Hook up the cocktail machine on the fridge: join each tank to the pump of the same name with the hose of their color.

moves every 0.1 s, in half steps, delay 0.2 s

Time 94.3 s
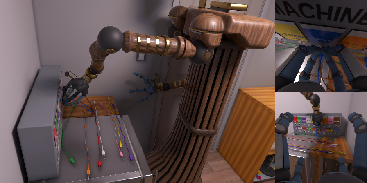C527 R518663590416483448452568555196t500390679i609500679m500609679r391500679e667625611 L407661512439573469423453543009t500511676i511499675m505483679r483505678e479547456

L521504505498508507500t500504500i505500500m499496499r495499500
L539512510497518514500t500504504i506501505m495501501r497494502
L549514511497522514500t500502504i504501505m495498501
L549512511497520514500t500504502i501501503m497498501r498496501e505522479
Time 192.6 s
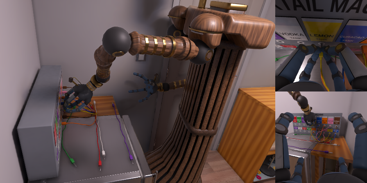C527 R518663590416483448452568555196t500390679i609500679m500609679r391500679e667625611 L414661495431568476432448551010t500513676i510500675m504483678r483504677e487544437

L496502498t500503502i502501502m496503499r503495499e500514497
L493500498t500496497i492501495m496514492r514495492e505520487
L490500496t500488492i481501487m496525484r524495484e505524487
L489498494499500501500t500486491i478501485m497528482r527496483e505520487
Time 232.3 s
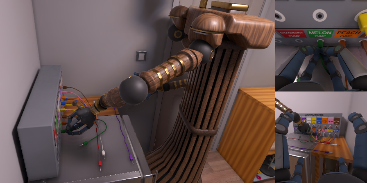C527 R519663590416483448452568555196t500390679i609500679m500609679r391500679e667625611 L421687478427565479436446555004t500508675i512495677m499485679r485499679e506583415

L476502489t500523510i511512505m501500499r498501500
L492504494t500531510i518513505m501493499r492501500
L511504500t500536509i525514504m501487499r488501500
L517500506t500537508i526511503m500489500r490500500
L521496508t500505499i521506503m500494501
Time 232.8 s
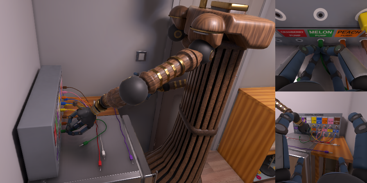C527 R518663590416483448452568555196t500390679i609500679m500609679r391500679e667625611 L422687478427565479436446555010t500513676i514499677m500483678r483500679e506583414

L531488509t500487495i499494499
L538478511500498500500t500483496i491491499
L545472512500488500500t500490497
L551472513500476500500i495497499
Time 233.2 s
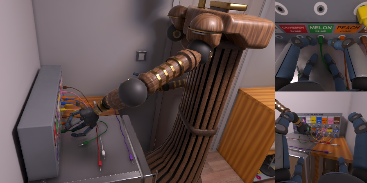C527 R517663590416483448452568555196t500390679i609500679m500609679r391500679e666625611 L426687479426564479437446555045t500537682i536507680m500473679r474500679e507583413

L549478511500468497500t500498499
L544482508500464497500
L542484507499462499500
L541486505499460499500
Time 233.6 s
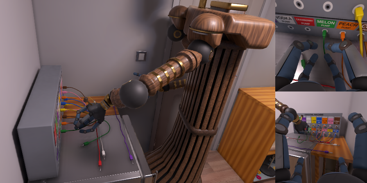C527 R518663590416483448452568555196t500390679i609500679m500609679r391500679e667625611 L436681481431565468429446544035t500527679i528500679m500473679r473500679e507586414

L541488502499460499500
L542488501499462499500
L541488500500462500500
L540490495500460500500e497536525
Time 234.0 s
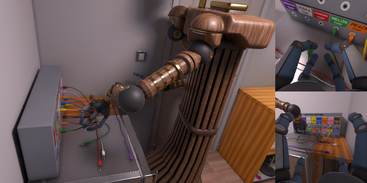C527 R518663590416483448452568555196t500390679i609500679m500609679r391500679e667625611 L446678481444566450418447522034t500527679i527500679m500473679r473500679e505596420

L538492491500460497500e472490529
L537492490500462497500t500502500i502500500m500498500r498500500e448444533
L536490485500462500500t500508500i507500500m500492500r492500500e448432530
L536488483501460499500t500513500i513500500m500487500r487500500e464448523
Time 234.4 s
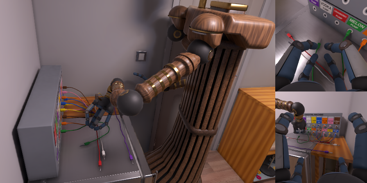C527 R518663590416483448452568555196t500390679i609500679m500609679r391500679e667625611 L454677479458567439415447500034t500527679i527500679m500473679r473500679e503600426

L536490480500460497500t500511500r488500500e477460514
L533492477501460499500m500493500e487470504
L530494471501460499500r497500500e494474494
L526496467503462497500e496468493
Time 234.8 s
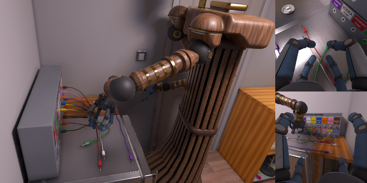C527 R518663590416483448452568555196t500390679i609500679m500609679r391500679e667625611 L463674475480567429419447473057t500539679i538500679m500462679r462500679e495588430

L521498464501462499500e495458491
L519502462501462499500e493452493
L517510459501464499500e497462491
L512518455501470499500e505470485
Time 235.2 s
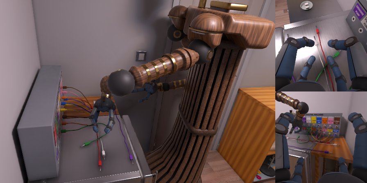C527 R518663590416483448452568555196t500390679i609500679m500609679r391500679e667625611 L470674467501569427431448450061t500541679i540500679m500460679r459500679e494581429

L509524463503482500500e500476494
L506524475501492501500e499486499
L503514489
L501504499
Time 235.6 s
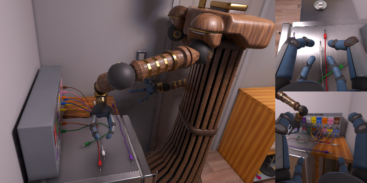C527 R518663590416483448452568555196t500390679i609500679m500609679r391500679e667625611 L473678458517569430443449436061t500541679i541500679m500460679r459500679e494573427

hold
hold
L507504487500506500500t500498500i498500500m500502500r502500500
L513512473500512500500t500495500i495500500m500505500r505500500
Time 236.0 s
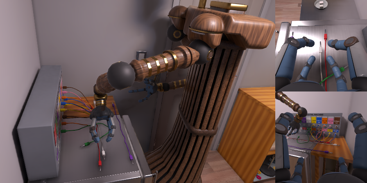C527 R518663590416483448452568555196t500390679i609500679m500609679r391500679e667625611 L473680457518570430444449435061t500541679i541500679m500460679r459500679e494573426

L515524466500516500500i495500500r505500500
L514536468500518500500t500495500i495500500m500505500r505500500
L510542479500512500500t500495500i495500500m500505500r505500500
L507540493t500498499i496500499m500503499r504500499
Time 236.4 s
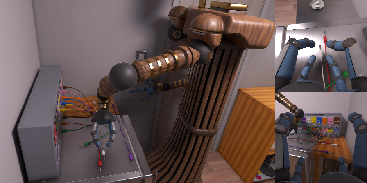C527 R518663590416483448452568555196t500390679i609500679m500609679r391500679e667625611 L475683452512570429439449439054t500536679i537500679m500463679r463500679e496573423

L518524505500502500500t500495498i492500497m500508497r508500497
L531508509t500499500i498500500m500501500r502500500
L522498506t500497500i496500499m500504499r504500499
L508498503t500495498i493500497m500507497r507500497
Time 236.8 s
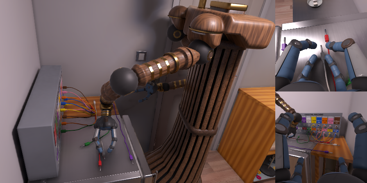C527 R518663590416483448452568555196t500390679i609500679m500609679r391500679e667625611 L478692449509569429435450443041t500531677i529500677m500470677r470500677e497578423

L497506503t500501501i502500501m500499501r498500501
L491512505t500501501i502500502m500498502r498500502
L493512507t500496502i497500503m500502503r503500503
L497510506t500489501i490500501m500510501r510500501e493506513
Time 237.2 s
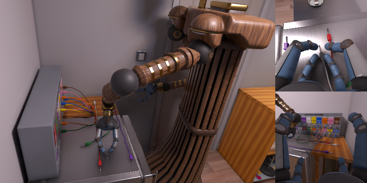C527 R518663590416483448452568555196t500390679i609500679m500609679r391500679e667625611 L479693450508569429435449443037t500529678i527500677m500472677r473501677e498579423

L501506504t500489500i488500500m500512500r512500500
L503504506t500498499i496500498m500504498r504499498
L504504504t500495498i491500496m499509496r509499496
L503502503t500492496i488500494m498513493r513498493
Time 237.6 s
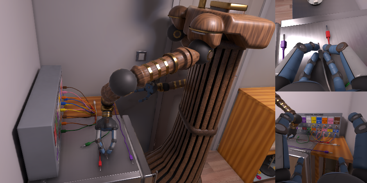C527 R518663590416483448452568555196t500390679i609500679m500609679r391500679e667625611 L478695451508569429435449443021t500519679i519500679m501479680r480502680e496580425

hold
L501498501m497511495
L500490503t500498499
L501482504
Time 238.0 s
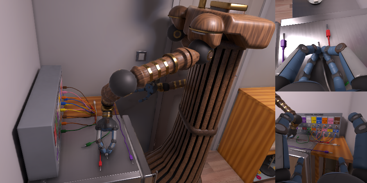C527 R518663590416483448452568555196t500390679i609500679m500609679r391500679e667625611 L478696451508570429435449443012t500513676i510500675m504482678r484504677e496581425

L501472507r509496496
L501464510t500503502i503500502m496503499r502496500
L500458511
L501456510t500502501m496504498r503496499
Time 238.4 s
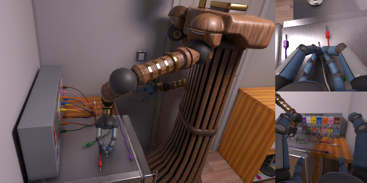C527 R518663590416483448452568555196t500390679i609500679m500609679r391500679e667625611 L478691453508570429435449443012t500513676i510500675m504482678r484504677e496579425

L500464508t500498499i498500499m496508496r508496496
L500476506t500495497i494500496m496511494r511497494
Lt500496498
L501496501r510496495
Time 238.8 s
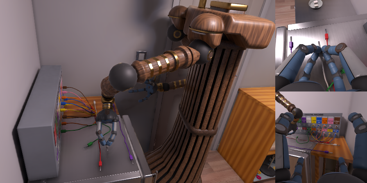C527 R518663590416483448452568555196t500390679i609500679m500609679r391500679e667625611 L478683454508570429435450443013t500514677i512500676m504481679r483504678e496574424

Lt500503501i503500502m496504498r502496499
hold
Lt500502501m496504498
Lt500498499i497500498m496508496r508496496
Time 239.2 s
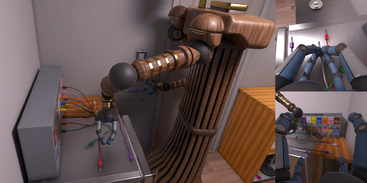C527 R518663590416483448452568555196t500390679i609500679m500609679r391500679e667625611 L478682454508570429435450443013t500514676i512500675m504482678r483504678e496573424

Lt500496498i494500496m496511494r511496494
hold
Li496500498r510496495
Lt500501501i500501501m496507497r506496498
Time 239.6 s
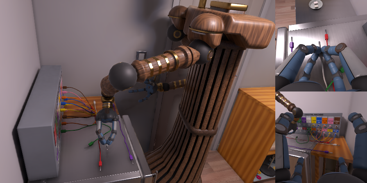C527 R518663590416483448452568555196t500390679i609500679m500609679r391500679e667625611 L478682454508570429435449443011t500513676i511500675m504482678r484504678e496573424

Lt500503502i503501502m496503499r503496499
hold
Lt500499499i498500499m496508496r507496496
Lt500496498i494500497m496511494r510496495
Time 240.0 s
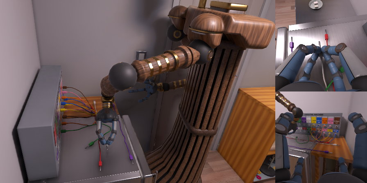C527 R518663590416483448452568555196t500390679i609500679m500609679r391500679e667625611 L478682454508570429435449443014t500515677i512500676m504481679r483504678e496573424

hold
L503496500r510496495
L507486493t500501500i499500499m496507496r506496497
L512474483t500503501i503501501m496503498r503496498
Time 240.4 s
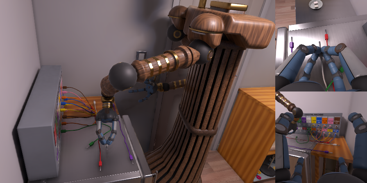C527 R518663590416483448452568555196t500390679i609500679m500609679r391500679e667625611 L478682454508570429435449443011t500513676i511499675m504482678r484504678e496573424

L525464465497500500500e518466472
L537458446t500501500i500501500m496506497r505496497e531456457
L546456432t500497499i495500498m496511495r510497496e544444445
L550454425497498500500t500496498i494500497m496511494r510497495
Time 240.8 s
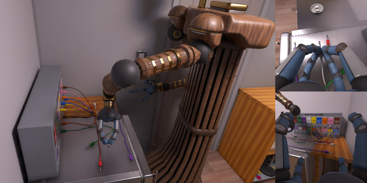C527 R518663590416483448452568555196t500390679i609500679m500609679r391500679e667625611 L482676448508569428435449444015t500515677i513500676m504481678r483503678e498568420

L550448425
L549448426496500498500t500501500i499500500m496506497r506496497
L547446428t500503502i503500502m496503499r503496499
L547444430i502500501
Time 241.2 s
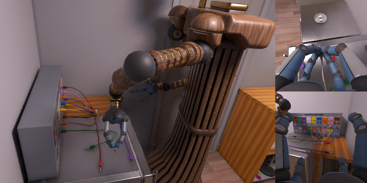C527 R518663590416483448452568555196t500390679i609500679m500609679r391500679e666625611 L492666432508568427435448444011t500513676i511500675m504483678r484504678e510556407

L547440430496500498500t500499499i498500498m496508496r507496496
L547438430t500495497i494500496m496511494r510496494
L544436433497498500500t500496498e576418478
L543436435496498501500e577422482
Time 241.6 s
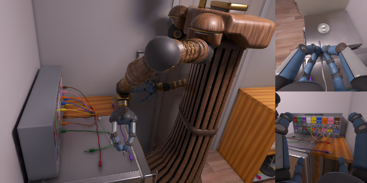C527 R518663590416483448452568555196t500390679i609500679m500609679r391500679e666625611 L501655417508567426435447445014t500515677i512500676m504482679r483504678e525540397

L540438443t500503502i503501502m496503498r502496499e591450474
L534444451497500500500e601482464
L525460462e587504470
L516474476497500500500t500498499i497500499m496508496r507496497e551500484
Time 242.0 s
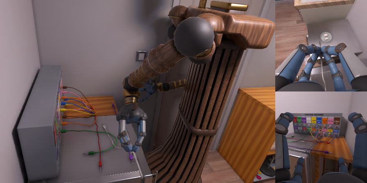C527 R518663590416483448452568555196t500390679i609500679m500609679r391500679e666625611 L510641403508565425435446446012t500513676i511499675m504482678r484504677e544524391

L507486490t500496497i494500496m496511494r510497495e517496498
Le500498500
L500498506i495500497
Lt500503502i503500502m496503499r503496499
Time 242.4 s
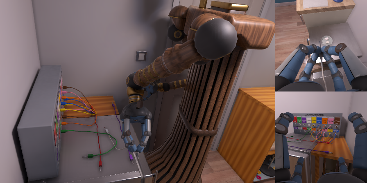C527 R518663590416483448452568555196t500390679i609500679m500609679r391500679e667625611 L514635396508565424435446447011t500513676i511500675m504482678r484504678e557523387

hold
hold
Lt500498499i497501498m496509496r508496496
L497498506500502500500t500496497i494501496m496511494r510496494
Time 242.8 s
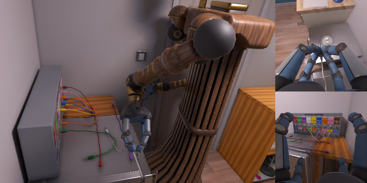C527 R518663590416483448452568555196t500390679i609500679m500609679r391500679e666625611 L514635396508564424435446447015t500515677i513499676m504481679r483504678e557524387

L488498514500508500500t500496498i494500497
L477506525500516500500r510496495
L465518533503524500500t500503502i503500502m496503499r502496500
L458530540503530500500
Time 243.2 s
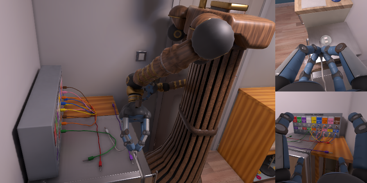C527 R518663590416483448452568555196t500390679i609500679m500609679r391500679e666625611 L512635398505564424433446450011t500513676i511500675m504482678r484504677e556524387

L452536545503534500500
L448538547503536500500t500498499i497500499m496508496r508496496
L448538547503538500500t500495498i494500497m496511494r511497494
L451540547504538502500t500496498e479542501
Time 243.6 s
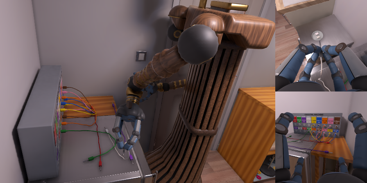C527 R518663590416483448452568556196t500390679i609500679m500609679r391500679e666625611 L501643407488566426422447466014t500516677i513500676m504482679r482503679e547529388

L449538545504536502500e496556490
L451538544503536500500t500503501i503501501m496503498r503496498e489544494
L449540543503538500500
L448540544503538500500e489532500
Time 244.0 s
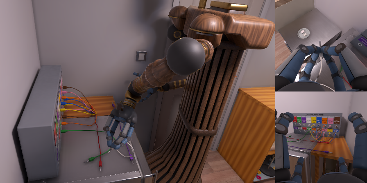C527 R518663590416483448452568555196t500390679i609500679m500609679r391500679e667625611 L488652417468567433416448487011t500513676i511499675m504483678r484504678e541538389

L446540545504536499500t500498499i497500498m496507496r508496496e506544489
L448538541504536499500t500496498i494500497m496511495r511496495e516550488
L448538541504538502500t500496498i494500497e517550489
L447540540504538502500m496510495e517546489
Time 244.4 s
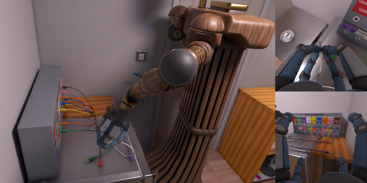C527 R518663590416483448452568555196t500390679i609500679m500609679r391500679e666625611 L475661427452569446415449511013t500514677i512500675m504482678r483504678e537547389

L445538538504538499500t500503502i503500502m496503499r503496499e522548488
L444540537503538497500e509532495
L442538535503538500500t500502501e509532497
L440536532503536500500t500498499i497500498m495507496r507496496e511532495
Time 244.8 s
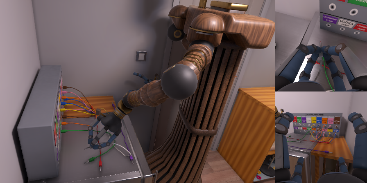C527 R518663590416483448452568555196t500390679i609500679m500609679r391500679e666625611 L462671436440571463420450533013t500515677i512500676m505482678r484504678e540558387

L436534525503536497500t500495497i494500496m495511494r510497494e496512501
L436532517503536497500e481496509
L438524507503532500500
L449516499503526500500t500503501i503501502m495503498r502496499
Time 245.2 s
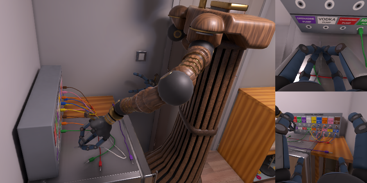C527 R518663590416483448452568556196t500390679i609500679m500609679r391500679e666625611 L448680444433572482432451554011t500513676i511500675m505483678r484504677e538563388

L465508495501518499500
L480498494501510499500t500502501
Lt500498499i497500498m496508496r507496496
L500496500t500496498i494500497m496511495r510496495
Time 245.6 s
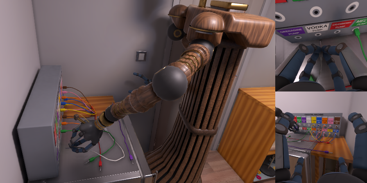C527 R518663590416483448452568555196t500390679i609500679m500609679r391500679e666624611 L438684444432573494441451564014t500515677i513500676m504482678r483504678e534560390

Lt500496498
Li496500498m496510495
L501498501t500503501i503500501m496503498r503496499
hold
